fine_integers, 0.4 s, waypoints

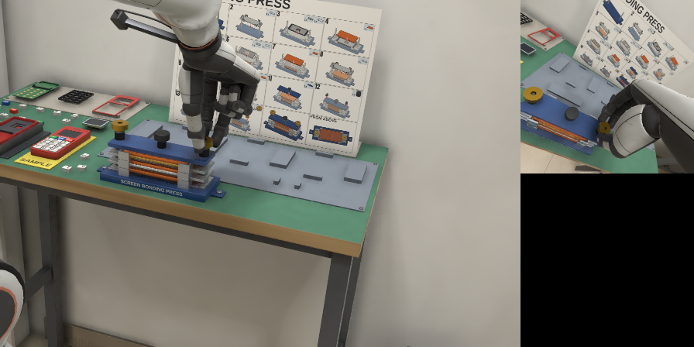R 554 -88 101, -1 0 -100, 100 -8 -1, 18, tips 20 46 176, 34 85 178, 9 84 178, -15 60 80, -31 60 72. Base. Camera -388 -464 523, 87 25 -43, 32 -94 9
55393,-8837,10146,-23000,-21239,96,1774,2002,4582,17626,3437,8522,17797,856,8450,17803,-1452,5995,7964,-3118,5960,7217,0,0,0

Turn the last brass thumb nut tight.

55412,-8723,10200,-26739,-16526,170,328,2560,7293,16720,3169,7369,17407,821,7119,17236,-1467,6068,7909,-3037,5923,7241,-10,0,2
